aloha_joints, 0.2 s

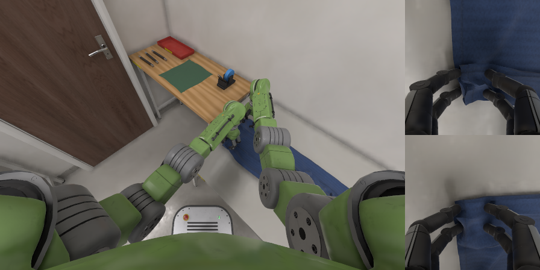R joints 7 35 30 26 139 114 -91, 635 -285 17, -4 -5 -100, -70 -71 7, 35, tips 18 -25 146, 18 26 146, -18 26 146, -18 -25 146. L joints -38 21 52 18 40 -110 120, 491 -147 17, -5 -5 -100, -69 -72 7, 36, tips 19 26 147, 18 -26 146, -18 -26 147, -18 26 146. Torso joints 691. Base. Head 0 58. Camera 101 -1 723, 53 0 -85, 0 -100 0
[-0.664, 0.358, 0.905, 0.312, 0.690, -1.919, 2.090, 0.28, 0.019, 0.026, 0.147, 0.018, -0.026, 0.146, -0.018, -0.026, 0.147, -0.018, 0.026, 0.146, 0.131, 0.603, 0.530, 0.457, 2.431, 1.985, -1.583, 0.28, 0.018, -0.025, 0.146, 0.018, 0.026, 0.146, -0.018, 0.026, 0.146, -0.018, -0.025, 0.146, 0.691, 0.000, 0.000, 0.000, 0.000, 1.013]

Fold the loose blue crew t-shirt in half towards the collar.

[-0.665, 0.364, 0.905, 0.305, 0.691, -1.924, 2.092, 0.29, 0.019, 0.026, 0.147, 0.018, -0.026, 0.146, -0.018, -0.026, 0.146, -0.018, 0.027, 0.147, 0.131, 0.605, 0.532, 0.452, 2.425, 1.992, -1.588, 0.29, 0.018, -0.026, 0.146, 0.018, 0.026, 0.146, -0.018, 0.026, 0.146, -0.018, -0.026, 0.147, 0.690, 0.000, 0.000, 0.000, -0.002, 1.013]
